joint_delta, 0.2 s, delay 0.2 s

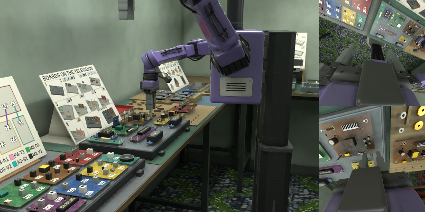R joints 78 69 91 128 -68 -102 104, 391 -233 893, 0 0 -100, -21 -98 0, 27. L joints 153 41 66 93 10 -139 102, 407 196 1287, 0 0 -100, 0 -100 0, 94. Torso joints 749. Base. Camera 133 1513 1275, 12 -97 -21, -99 -13 1

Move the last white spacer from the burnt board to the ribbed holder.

R473494496491464523490473 L500500500500501500500500
